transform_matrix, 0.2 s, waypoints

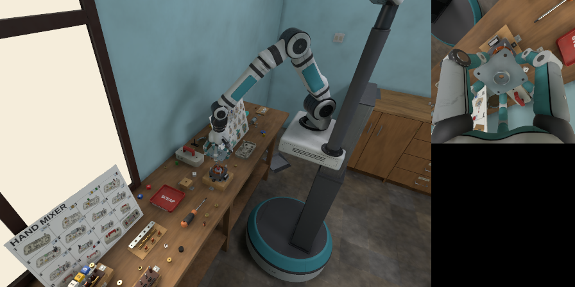R 432 334 201, 0 -1 -100, 100 2 0, 85, tips 0 -52 147, 46 -16 146, 30 40 146, -29 40 146, -45 -15 146. Base. Camera -25 1137 958, 41 -69 -60, -86 -52 2
matrix: -0.017 1.000 0.000 0.432 1.000 0.017 -0.008 0.334 -0.008 0.000 -1.000 0.201; gripper: 0.085; thumb: 0.000 -0.052 0.147; index: 0.046 -0.016 0.146; middle: 0.030 0.040 0.146; ring: -0.029 0.040 0.146; little: -0.045 -0.015 0.146
base: 0.000 0.000 0.000

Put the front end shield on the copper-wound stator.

matrix: -0.018 1.000 0.002 0.432 1.000 0.018 -0.002 0.335 -0.002 0.002 -1.000 0.185; gripper: 0.070; thumb: 0.000 -0.045 0.145; index: 0.037 -0.014 0.144; middle: 0.029 0.035 0.145; ring: -0.029 0.033 0.145; little: -0.035 -0.014 0.144
